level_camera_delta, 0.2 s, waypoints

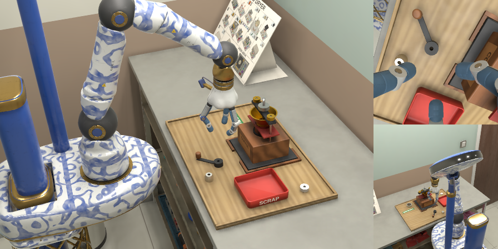R 51 955 1358, -6 100 4, 98 5 20, 50, tips 0 -33 146, 29 17 147, -28 17 146. Base. Camera 1115, -3 57 82, 100 6 0

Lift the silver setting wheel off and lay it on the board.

R528455512497547501501t500500500i500500500m500500500 B500500500
